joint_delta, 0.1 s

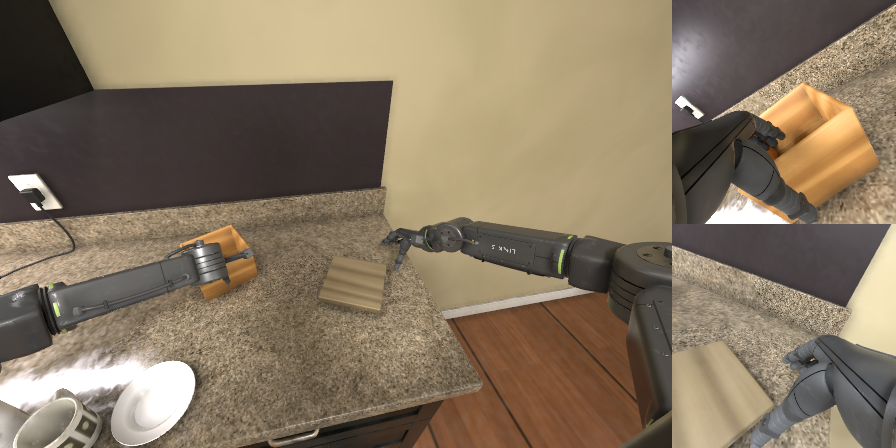R joints 85 57 -107 83 -82 20 -155, 626 -266 81, 6 45 -89, 100 3 8, 80, tips 13 -7 104, 18 85 106, 3 85 105, -10 86 102, -23 82 89. L joints 82 37 -101 91 29 -70 103, 651 194 90, 26 0 -96, -86 -46 -24, 80, tips 12 7 104, 18 -85 106, 3 -85 106, -11 -86 102, -23 -85 87. Torso joints 814. Camera 140 -17 583, 78 -15 -60, -19 -98 0

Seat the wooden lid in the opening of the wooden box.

R500500500500500500500499t500500501i500500500m500500500r500500500l499503498 L503502501505503496498500t500500500i500500500m500500500r500500500l499500501
